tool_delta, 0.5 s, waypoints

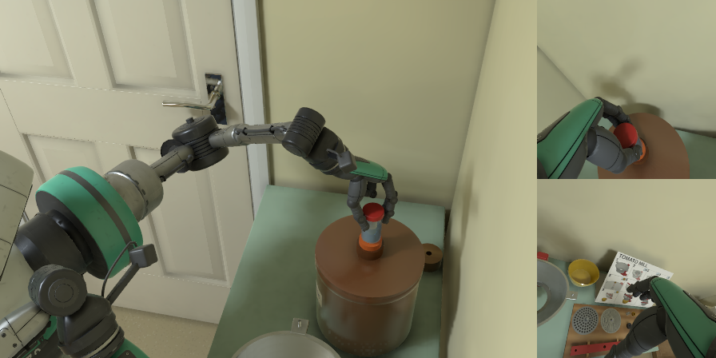R -165 713 342, 0 100 0, 76 0 -64, 96, tips 15 -12 123, 21 106 124, 4 106 125, -13 107 122, -28 104 102. L 144 806 752, 11 95 -30, -90 -3 -44, 26, tips 21 -25 124, 23 -65 125, 6 -67 123, -10 -43 56, -22 -41 51. Base. Camera 1109, -4 68 73, 100 5 0

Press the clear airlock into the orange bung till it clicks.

R502502500500500500500 L501501496498499500485t499462484i497519493m500519493r500500500l500500500
